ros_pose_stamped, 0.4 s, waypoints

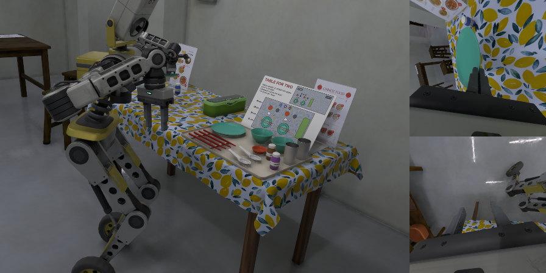R 270 -400 247, 8 -5 -100, -84 53 -9, 56. L 141 567 198, -23 64 -74, 25 -69 -68, 2. Base. Camera 467 -1417 646, -4 92 -38, 99 8 9
right_pose: {position: {x: 0.2704, y: -0.4001, z: 0.2467}, orientation: {x: -0.485, y: 0.873, z: -0.041, w: 0.024}}
right_gripper: {position: 0.0563}
left_pose: {position: {x: 0.1413, y: 0.5673, z: 0.1980}, orientation: {x: -0.918, y: -0.161, z: 0.061, w: 0.358}}
left_gripper: {position: 0.0023}
base: {forward: 0.0000, left: 0.0000, turn_left: 0.000}

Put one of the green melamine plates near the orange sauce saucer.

right_pose: {position: {x: 0.2702, y: -0.4001, z: 0.2468}, orientation: {x: -0.485, y: 0.873, z: -0.041, w: 0.024}}
left_pose: {position: {x: 0.0337, y: 0.6126, z: 0.1971}, orientation: {x: -0.860, y: -0.343, z: 0.141, w: 0.350}}
left_gripper: {position: 0.0002}
base: {forward: 0.0000, left: 0.0000, turn_left: 0.001}
